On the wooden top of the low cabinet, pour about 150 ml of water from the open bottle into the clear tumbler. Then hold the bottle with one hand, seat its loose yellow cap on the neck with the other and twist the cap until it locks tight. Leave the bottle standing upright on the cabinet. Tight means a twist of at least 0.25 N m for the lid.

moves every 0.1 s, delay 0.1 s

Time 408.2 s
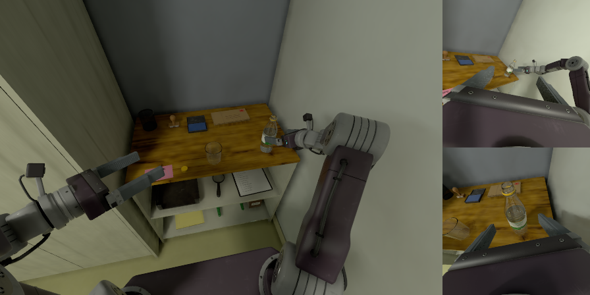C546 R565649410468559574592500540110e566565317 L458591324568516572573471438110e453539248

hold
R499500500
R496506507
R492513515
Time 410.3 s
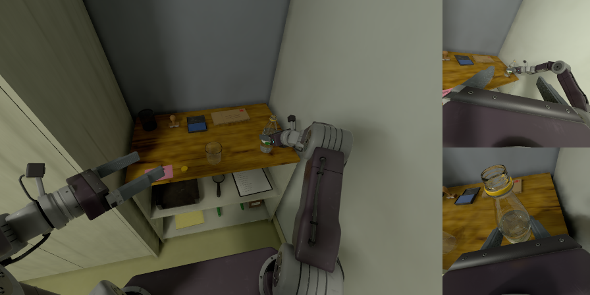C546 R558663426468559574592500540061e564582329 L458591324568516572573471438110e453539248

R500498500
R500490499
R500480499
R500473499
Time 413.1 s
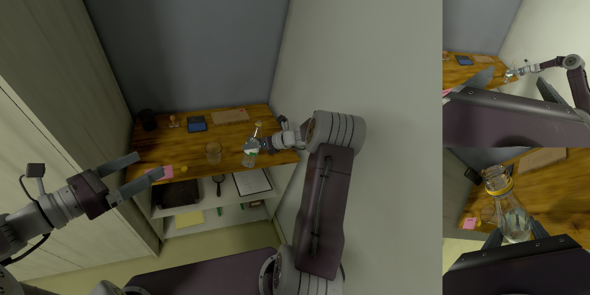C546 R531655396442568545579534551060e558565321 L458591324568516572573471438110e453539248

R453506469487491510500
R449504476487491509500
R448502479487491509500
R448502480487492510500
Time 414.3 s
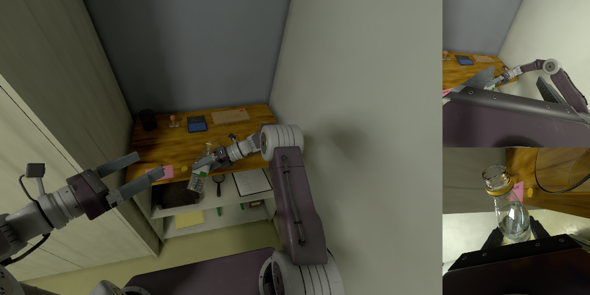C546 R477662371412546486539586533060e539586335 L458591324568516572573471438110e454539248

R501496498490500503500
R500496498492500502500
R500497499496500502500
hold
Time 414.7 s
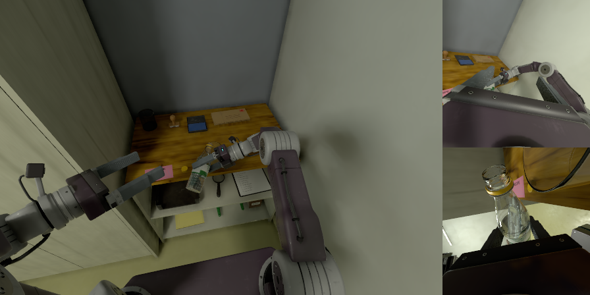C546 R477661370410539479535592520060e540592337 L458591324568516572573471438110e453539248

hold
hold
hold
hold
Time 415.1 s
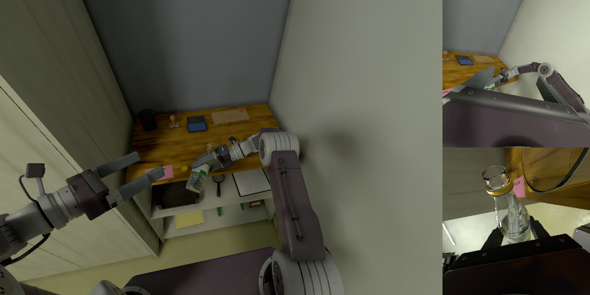C546 R477661370410538479534592519060e540593337 L458591324568516572573471438110e453539248

hold
hold
hold
R500499498499500500500
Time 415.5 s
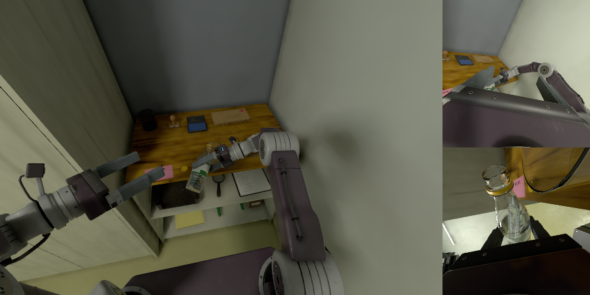C546 R477661370410538479534592519060e540593337 L458591324568516572573471438110e453539248

hold
R500498499
hold
hold
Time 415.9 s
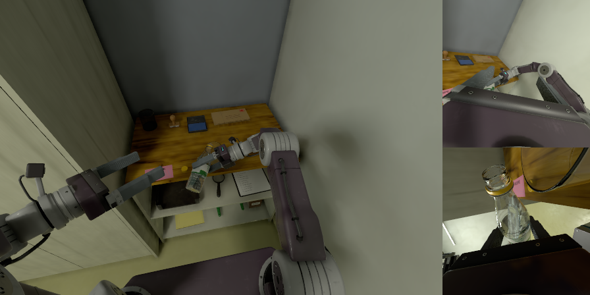C546 R476661370410538478534592519060e540593337 L458591324568516572573471438110e453539248

hold
hold
hold
hold
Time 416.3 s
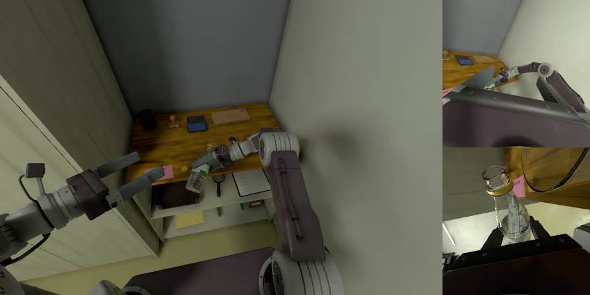C546 R476661370410538478534592519060e540593337 L458591324568516572573471438110e453539248

hold
R501498499
R501494498496500502500
R501490496491500504500
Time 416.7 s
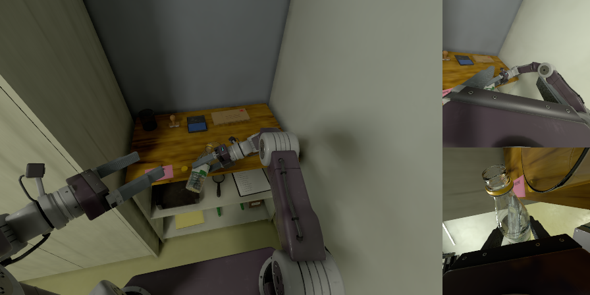C546 R477661370410538478534592519060e540593337 L458591324568516572573471438110e453539248

R500489496489500504500
R500488497488500504500
R500489498490500504500
R500490498492501503500
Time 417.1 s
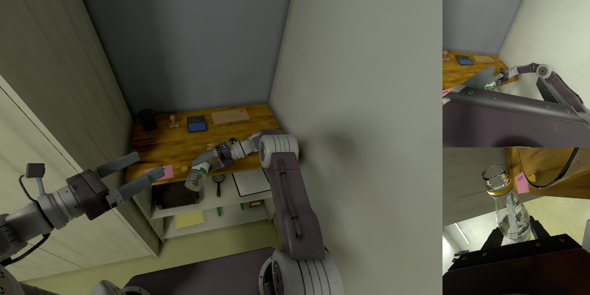C546 R477657369408529473529596504060e540597338 L458591324568516572573471438110e453539248

R500494499495501502500
R500496499
hold
R500498499499500500500
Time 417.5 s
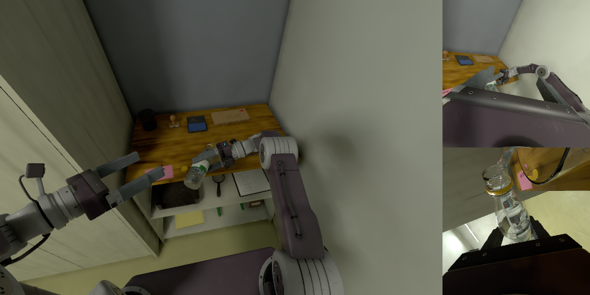C546 R477655369407524472526596496060e541599338 L458591324568516572573471438110e453539248

R500498499
hold
R500497499499500501500
hold
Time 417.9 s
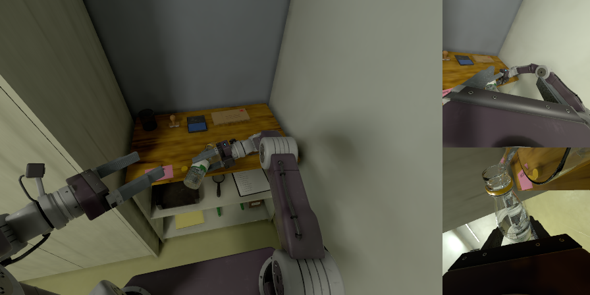C546 R476655369407524472526596496060e541599338 L458591324568516572573471438110e453539248

hold
R501498499
R501498499499500500500
hold
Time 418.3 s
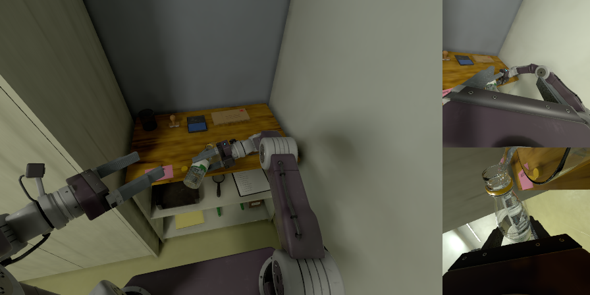C546 R476654369407523471526597495060e541599338 L458591324568516572573471438110e453539248

R500498499499500501500
R500497499
hold
R500498499499500500500
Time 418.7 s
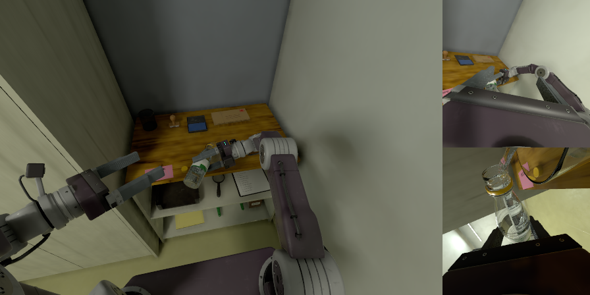C546 R477654369407522471525597493060e541600338 L458591324568516572573471438110e453539248

R500498499
hold
R500498499499500501500
hold
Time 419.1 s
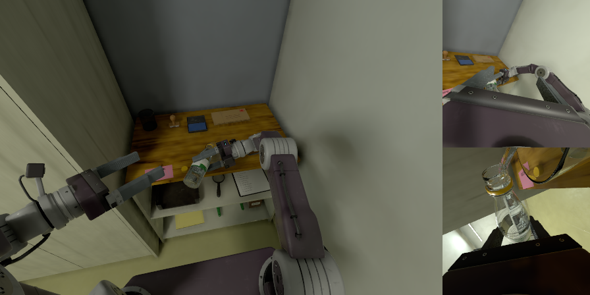C546 R476654369407522471525597492060e541600338 L458591324568516572573471438110e453539248

R501498499
hold
R500497499499500500500
hold
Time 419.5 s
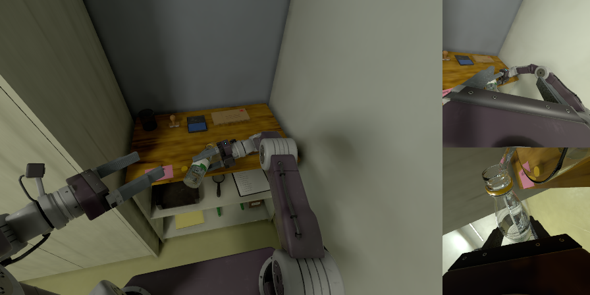C546 R477653369407521471524597492060e541600338 L458591324568516572573471438110e453539248

R500498499
R501498499499500501500
hold
R500498499
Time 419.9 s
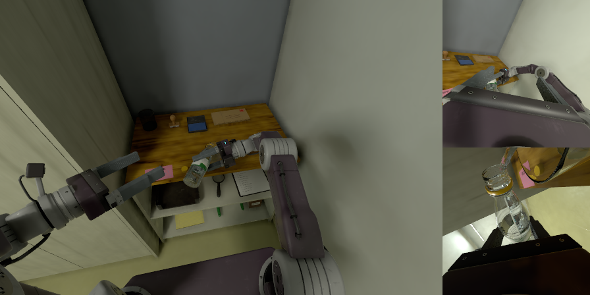C546 R477653369407520470524597490060e541601338 L458591324568516572573471438110e453539248

R500497499499500500500
hold
hold
R500498500
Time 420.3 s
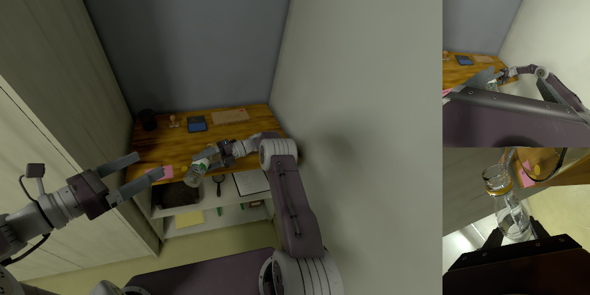C546 R477652369407520470524596489060e541601338 L458591324568516572573471438110e453539248

hold
R500499499
R500502499503500500500
R500505499506500498500
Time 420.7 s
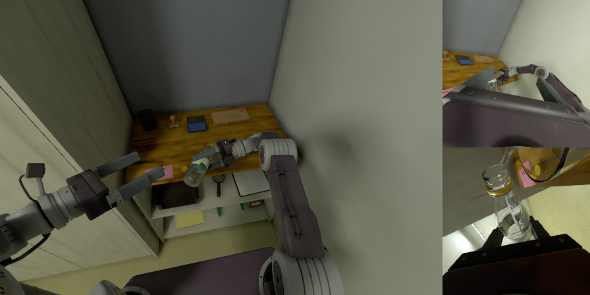C546 R477652369407520470524596489060e541601338 L458591324568516572573471438110e453539248

R500507498508500497500
R501509498510500496500
R501509499510500496500
R500508500509499497500
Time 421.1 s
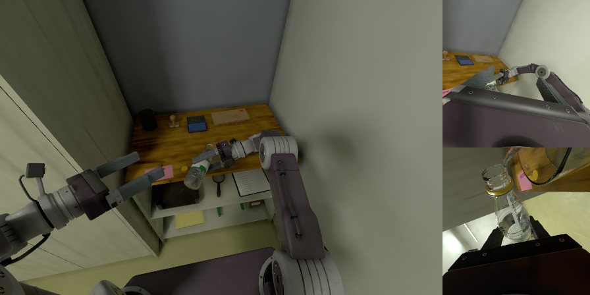C546 R477656369407526473527596500060e541598338 L458591324568516572573471438110e453539248

R500505500507499497500
R501504500505500498500
hold
hold
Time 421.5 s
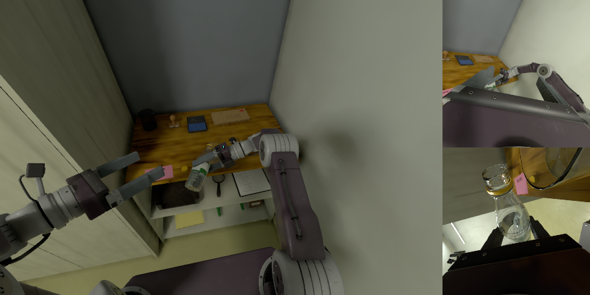C546 R477659370409533476532594511060e540595337 L458591324568516572573471438110e453539248

hold
hold
hold
hold
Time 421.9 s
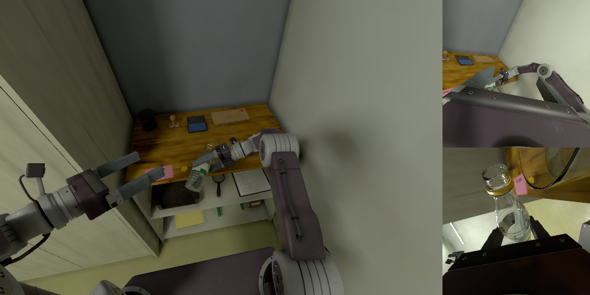C546 R477659370409533476532594511060e540595337 L458591324568516572573471438110e453539248

hold
hold
hold
hold
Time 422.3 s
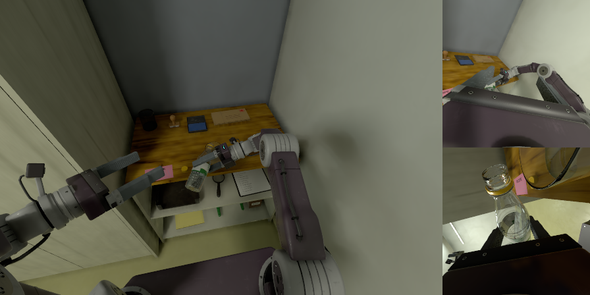C546 R477659370409533476532594511060e540595337 L458591324568516572573471438110e453539248

hold
hold
hold
R500503500505500498500 L494505512500498502460
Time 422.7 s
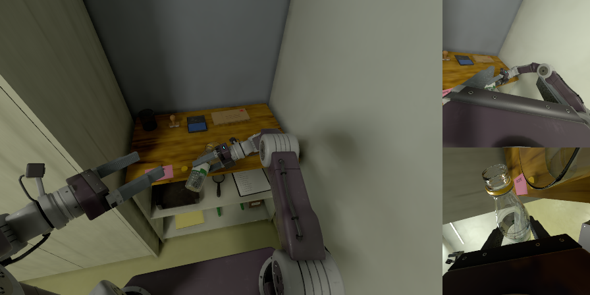C546 R477659370409533476531594511060e540595337 L458591324568516572573471438110e453539248

R500507501511500497500 L488511526501496505460
R500506501515500495500 L483517536500494506467
R500502500516500494500 L481522541499492507500
R502496496517498495500 L483526542498492508500
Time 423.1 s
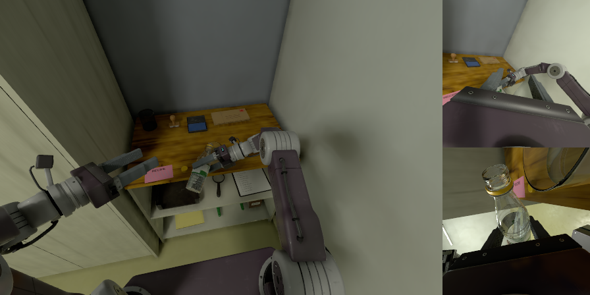C546 R477662370410540481535590524060e540591336 L454595334563520575577475441066e447539252

R503492491518495497500 L486530541497492509500
R504489489517493498500 L489534540496492510500
R505488487517492499500 L492537538495492510500
R505488487517492499500 L495541534493493510500
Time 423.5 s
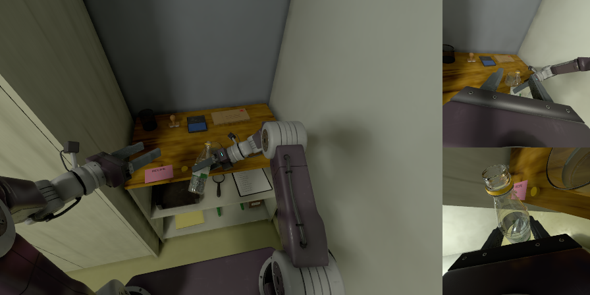C546 R478659368414549489538578549060e539579332 L448608352553530580585483450066e439541264

R504487487517492499500 L498544531492494510500
R504487486516492499500 L502546527491495510500
R505488486516492499500 L505549522490496510500
R505488487517492499500 L508551517488496511500
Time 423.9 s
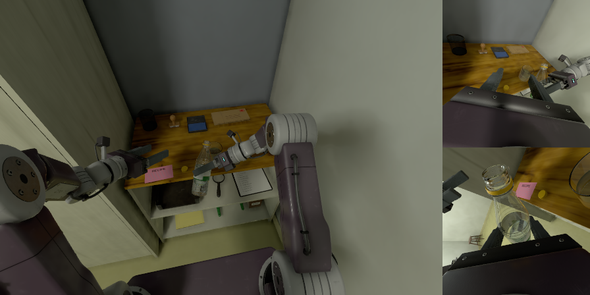C546 R480655362416554493533562571060e539569326 L447627366542545579590490458066e437546277

R504487487517492499500 L510552512488497511500
R504487487517492498500 L512551508488498511500
R504488487517492498500 L513549507489499510500
R504488487517492499500 L513541511492499506500
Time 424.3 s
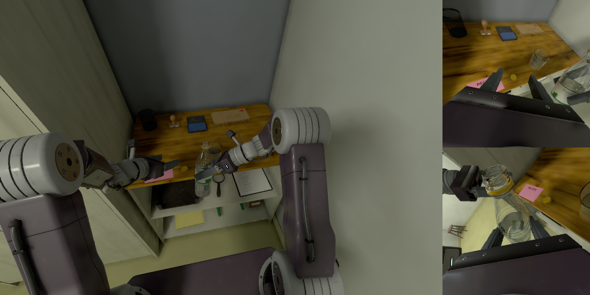C546 R481650357418557498525539588060e540561318 L451649372531564571593497462066e439553290

R504487487516492499500 L511532515496500503500
R504487487516492499500 L508523516
R504489487516493499500 L506516513
R503500489513494499500 L504508507500499501500
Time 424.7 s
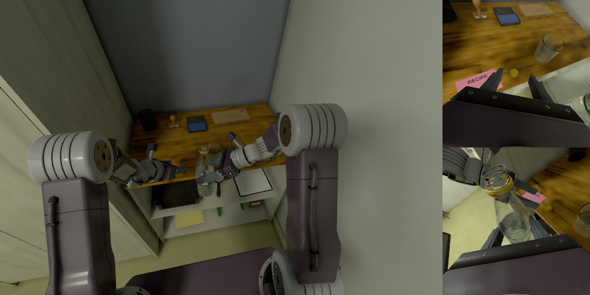C546 R483645352419559504515515598060e540554311 L456664379527571565593499463066e442561301

R502512492509495499500
R501519496505497500500
R501519499
R501512499
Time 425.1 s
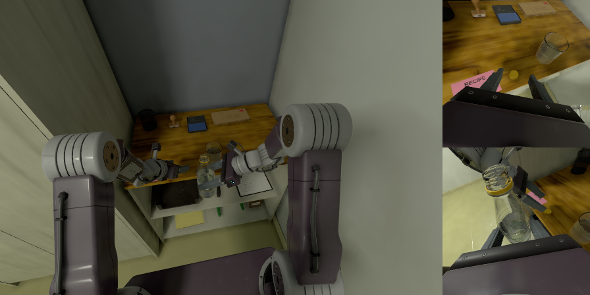C546 R484649349419558507509500600060e540554311 L457667381526571566593500463066e443564303

hold
R500499498
hold
hold
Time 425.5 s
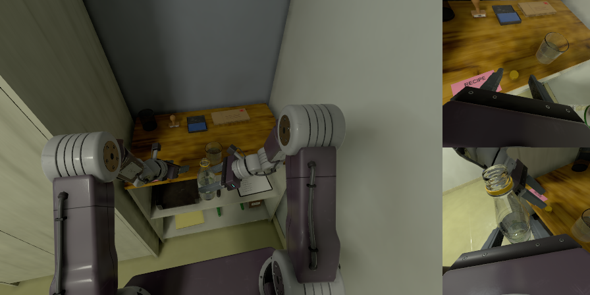C546 R484652349419559507509500600060e540556313 L457667381526571566593500463066e443563303

hold
R500499500 L500499499
R501500500
hold
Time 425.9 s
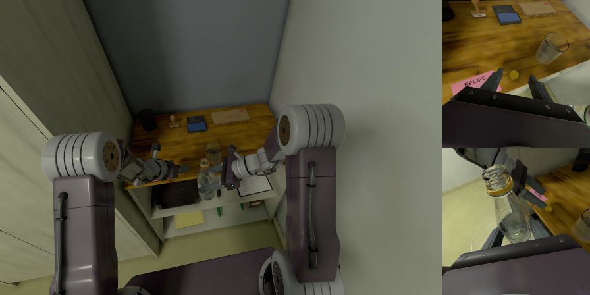C546 R484652349419559507509500600060e540556313 L457667381526571566593500463066e443563303

L500498499
hold
hold
L502511507500501500491
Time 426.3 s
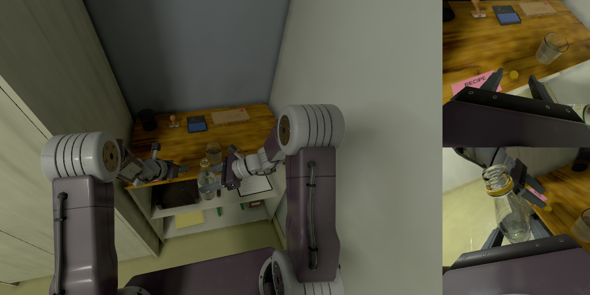C546 R484652349419559507509500600060e540556314 L457666381526571566593500463066e443563303

L505522515
L506528517
L505526515
L504521510
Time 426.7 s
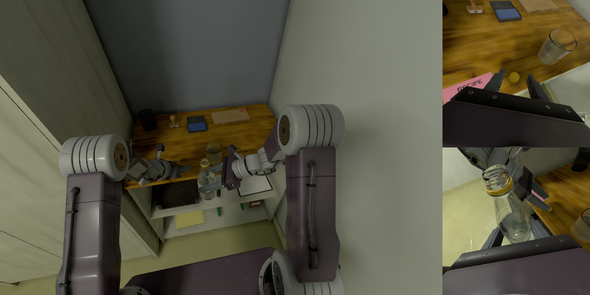C546 R484652349419559507509500600060e540556314 L459674386527571565593500462057e444571309

R500498498 L503515506
L501508502
hold
hold
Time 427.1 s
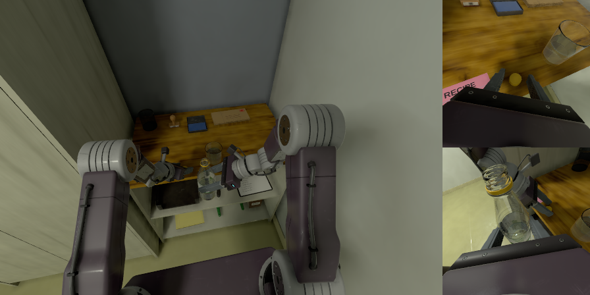C546 R484652349419559507509500600060e540556313 L460681389527571565593500462057e445578313

hold
L500499499501500500460
L500499499501500500460
L500499499500500500460
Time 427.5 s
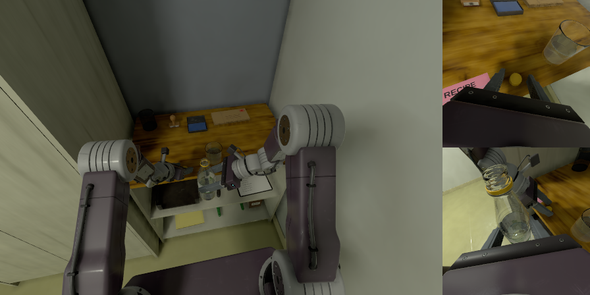C546 R484652349419559507509500600060e540556314 L460681389527571566593500462053e444578313

L500499499500500500490
L500492499500500500490
L500479499500500500490
L503466496
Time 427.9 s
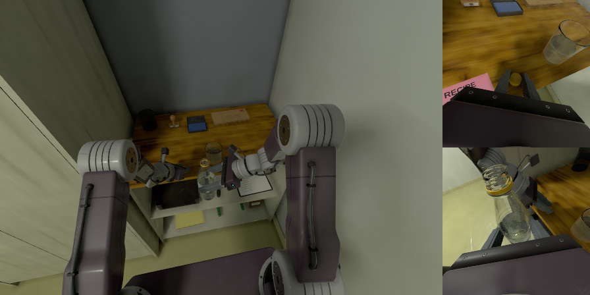C546 R484652349419559507509500600060e540556313 L460680389526571566593500463030e445577312

L507458490500502500500
L511455485500504500500
L513455482500504500500
L515455481500504499500
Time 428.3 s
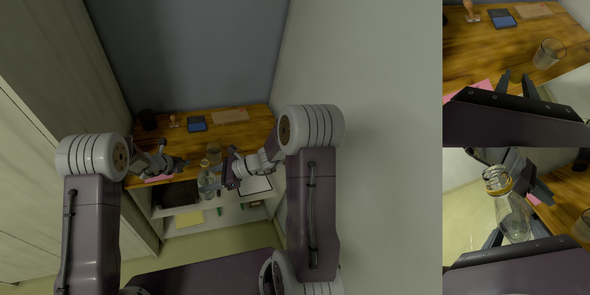C546 R484652349419558507508500600060e540556314 L462664386528570565592501460030e446564304

L516455480499505499500
L516455479499505500500
L515455479500505500500
L515455480500505500500
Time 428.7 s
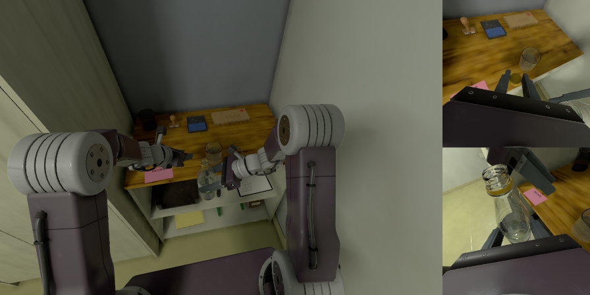C546 R484652349419559507508500600060e540556314 L468644378532570564589500455030e449551289

L516455480499505500500
L515455480499505500500
L515455480500505499500
L517461477500505499500
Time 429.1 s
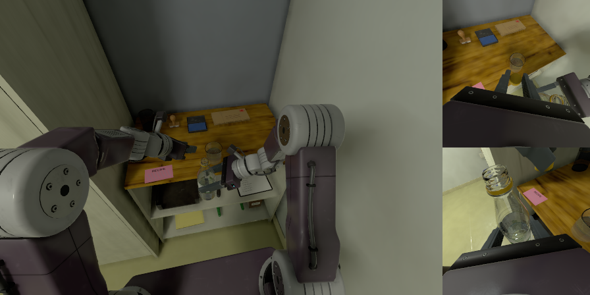C546 R484652349419559507508500600060e540556314 L475625370536570561586501449030e450543274

L522471472499505500500
L524484469499505500500
L523495469500505500500
L520503474
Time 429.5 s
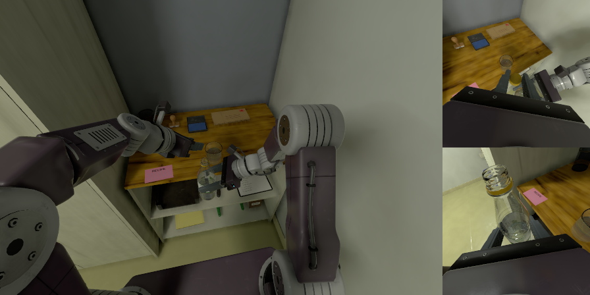C546 R484652349419559507508500600060e540556314 L483613359540570559583500444030e451540260

L515507480
L509507487499501500500
L504503494
hold
